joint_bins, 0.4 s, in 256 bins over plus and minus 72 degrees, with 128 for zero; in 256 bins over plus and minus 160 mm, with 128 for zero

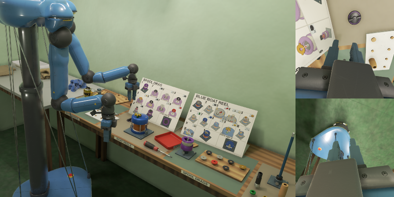R joints 34 -9 121 0 -112 -14, 317 -378 129, 0 0 -100, -35 -94 0, 24. L joints -12 18 94 0 -111 -57, 528 124 159, 2 0 -100, -93 -37 -2, 28. Torso joints 749. Base. Camera 210 -1619 862, 23 90 -36, 97 -21 8

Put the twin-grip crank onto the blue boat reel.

128 128 128 128 128 128 65 145 121 134 128 129 177 77 128 128 128 128
